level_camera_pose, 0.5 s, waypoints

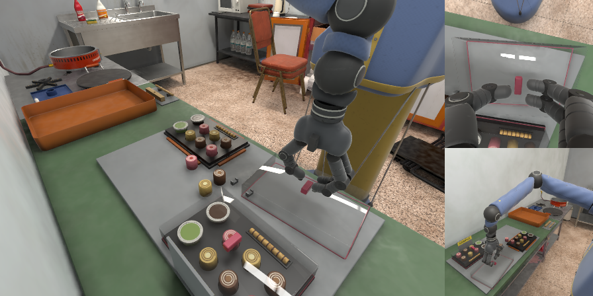R 196 404 400, 1 100 0, 76 0 -65, 25, tips 0 -24 159, 15 23 160, -15 23 160. Camera 490, -1 60 80, 100 2 0
R549601350501600500576500435025t500500500i500500500m500500500

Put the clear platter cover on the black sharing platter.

R549604350500600500576500435020t500504500i500496500m500496500
